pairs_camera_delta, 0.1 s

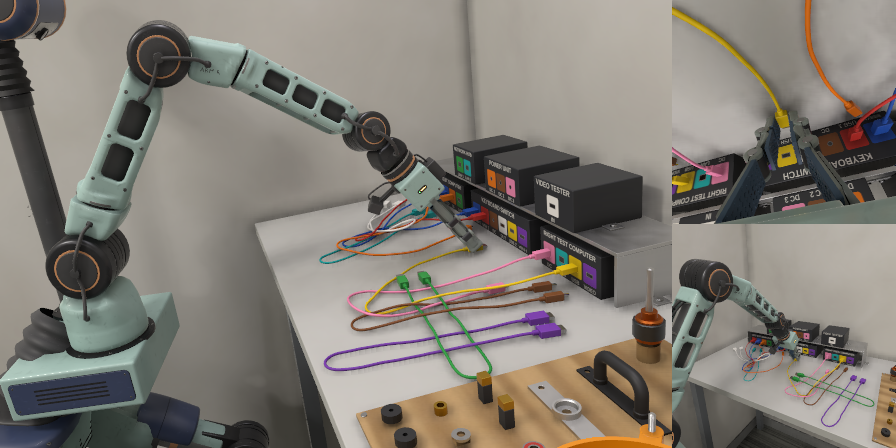R 243 27 1143, 69 65 32, -15 -30 94, 15. Base. Camera 444, -14 -94 -32

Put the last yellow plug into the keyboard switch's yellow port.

position x=-1 y=-5 z=-3 rotation rx=-0.1 ry=-0.9 rz=-0.3 grip=-15 | base forward=+0 left=+0 turn_left=+0.0
